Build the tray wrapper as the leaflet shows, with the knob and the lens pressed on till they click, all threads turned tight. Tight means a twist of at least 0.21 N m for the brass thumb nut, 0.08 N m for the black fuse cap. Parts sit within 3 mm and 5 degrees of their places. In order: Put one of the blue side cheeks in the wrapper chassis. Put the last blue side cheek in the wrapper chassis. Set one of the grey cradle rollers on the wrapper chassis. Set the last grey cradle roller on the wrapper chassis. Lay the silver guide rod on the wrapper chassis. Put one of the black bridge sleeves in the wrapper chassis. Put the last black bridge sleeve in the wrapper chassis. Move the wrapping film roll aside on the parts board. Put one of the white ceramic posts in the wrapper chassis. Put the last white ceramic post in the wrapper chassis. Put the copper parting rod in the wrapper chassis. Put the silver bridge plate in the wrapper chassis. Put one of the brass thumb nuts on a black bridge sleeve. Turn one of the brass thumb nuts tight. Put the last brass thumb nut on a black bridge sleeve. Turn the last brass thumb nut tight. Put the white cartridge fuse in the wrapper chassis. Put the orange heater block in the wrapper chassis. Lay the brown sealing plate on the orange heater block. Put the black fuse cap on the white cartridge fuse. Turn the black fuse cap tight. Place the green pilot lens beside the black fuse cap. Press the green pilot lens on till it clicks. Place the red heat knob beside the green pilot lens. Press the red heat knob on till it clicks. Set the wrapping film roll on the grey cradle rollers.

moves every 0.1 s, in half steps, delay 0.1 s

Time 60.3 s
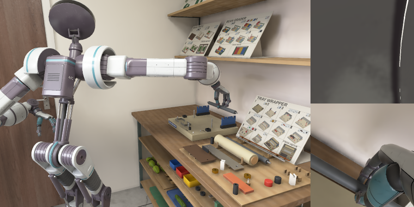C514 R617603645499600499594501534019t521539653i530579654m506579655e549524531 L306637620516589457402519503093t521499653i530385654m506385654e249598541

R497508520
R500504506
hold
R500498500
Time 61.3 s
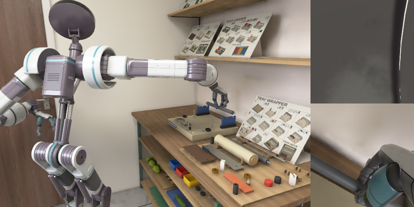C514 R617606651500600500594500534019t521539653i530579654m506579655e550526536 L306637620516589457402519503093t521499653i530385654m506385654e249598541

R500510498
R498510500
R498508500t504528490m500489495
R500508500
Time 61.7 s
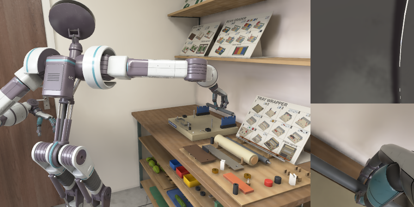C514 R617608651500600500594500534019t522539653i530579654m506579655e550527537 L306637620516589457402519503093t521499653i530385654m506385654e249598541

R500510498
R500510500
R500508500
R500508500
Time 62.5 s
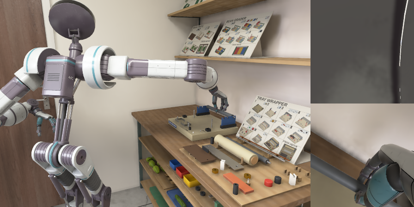C514 R617613650500600500594500534019t522539653i530578654m506579654e550528538 L306637620516589457402519503093t521499653i530385654m506385654e249598541

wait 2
R500504500t503523493i499486496m501491497
Rt501509498i500495499m500497499
Rt500499500i500501500m500501500
hold
Rt500499500i500501500
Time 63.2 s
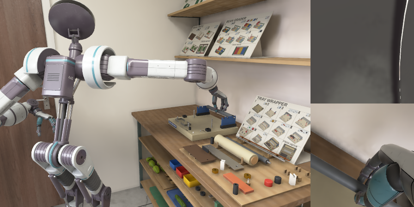C514 R617613650500600499594500533022t522537653i530580655m506580655e550528538 L306637620517589457402520503093t521499653i530385654m506385654e249598541

Rm500501500
Rt500498500i500502500m500503500
Rt500495500i500505500m500505500
Rt500494500i500506500
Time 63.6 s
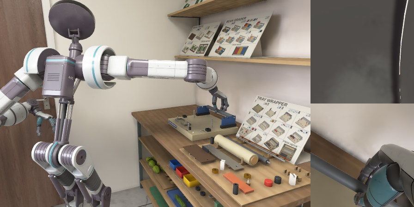C514 R617613650500600499594501533026t521535653i530582655m506582654e550528538 L306637620516589457402519503093t521499653i530385654m506385654e249598541

Rt500497500i500503500m500501500
R500498500i500499500
R500494500i500498500
R500488500
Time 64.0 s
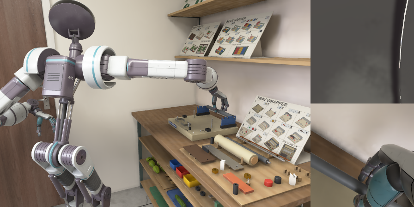C514 R617613650500600499594501533033t521531653i530585655m506584654e550528538 L306637620516589457402519503093t521499653i530385654m506385654e249598541

R500478500
R500468500
R501462490
R501460478t500499500i500501500m500501500
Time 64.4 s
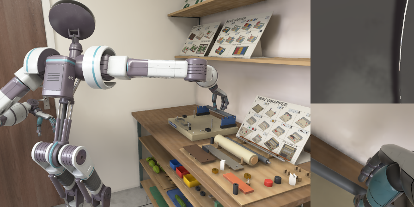C514 R617608650500600499594501533032t521531653i530584655m506584654e550527537 L306637620516589457402519503093t521499653i530385654m506385654e249598541

R502466456500500502500
R502476434500498504500
R505484410498500504500e482478427
R504490394498500506500e476478417
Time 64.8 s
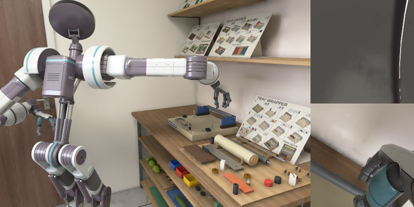C514 R617601639499600499594502534034t521531653i530585655m506585654e548523528 L306637620517589457402520503093t521499653i530385654m506385654e249598541

R504494386498500508500e471478414
R506494384500500508500e468474418
R502504384498500508500e466478422
R504500386498500506500
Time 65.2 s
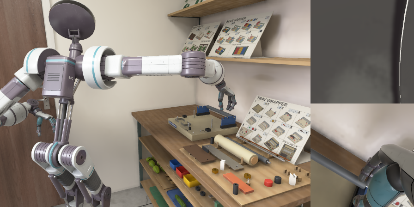C514 R618601614494600497594507534034t521531653i530585655m506585654e542518510 L306637620517589457402520503093t521499653i530385654m506385654e249598541

R504504386498500506500
R504510384498500508500
R504514386498500508500e461484440
R504518386498500506500e461488444
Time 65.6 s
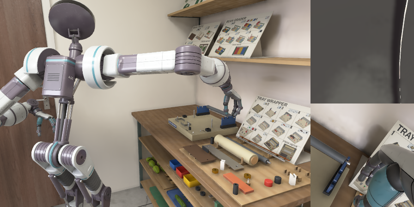C514 R618602589489599496593511534034t521531653i530585655m506585654e534513495 L306637620517589457402520503093t521499653i530385654m506385654e249598541

R504524388498500506500e463488450
R504526388498500506500e464488454
R502528388498500506500e468494458
R502530388498500508500
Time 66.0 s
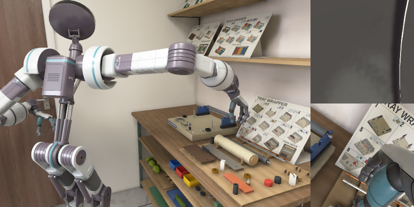C514 R618607565486599494593516534034t521531653i530585655m506585654e526510484 L306637620517589457402520503093t521499653i530385654m506385654e249598541

R504532390
R504534394498500506500e474504471
R503536408e481514477
R502538428500500504500
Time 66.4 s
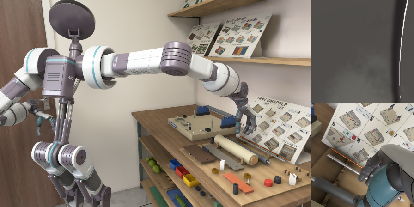C514 R619614541481598493592520534034t521531653i530585655m506585654e519510476 L306637620517589457402520503093t521499653i530385654m506385654e249598541

R501538450
R502536470498502502500
R501528488
R500520498
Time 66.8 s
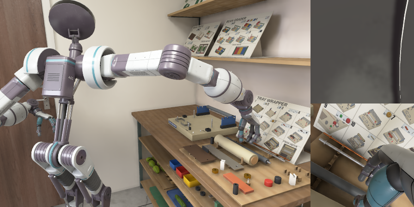C514 R619622531479598493592522533034t521531653i530585655m506585654e518513474 L306637620517589457402520503093t521499653i530385654m506385654e249598541

R500510500
hold
hold
hold
R500506500
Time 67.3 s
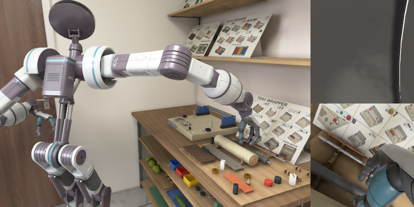C514 R619624531479598493592522533034t521531653i530585655m506585654e519513475 L306637620516589457402520503093t521499653i530385654m506385654e249598541

R500512500
R500520500500498500500
R500526500
R500530500
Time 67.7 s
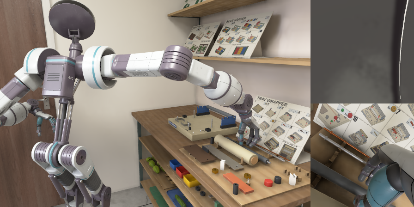C514 R619627531479598492592522534034t521531653i530585655m506585654e519514476 L306637620517589457402520503093t521499653i530385654m506385654e249598541

R500530500
R500522500
R500514500e502508502
R500508500e500506500
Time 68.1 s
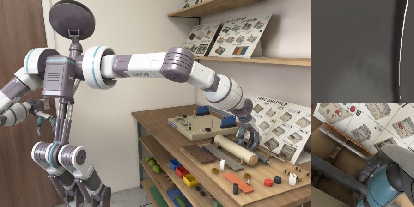C514 R619633531479597492591522534034t521531653i530585655m506585654e521515477 L306637620516589457402519503093t521499653i530385654m506385654e249598541

Re500502500
hold
Rt500503500i500498500m500498500
Rt500506500i500495500m500495500
hold
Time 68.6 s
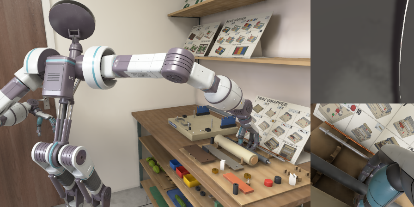C514 R619633531479598492592522534032t521532653i530584655m506584654e521516477 L306637620516589457402520503093t521499653i530385654m506385654e249598541

Rt500505500i500495500m500495500
Rt500505500i500495500m500495500
Rt500500499i500498500m500498500
Rt501511497i500494498m500497499
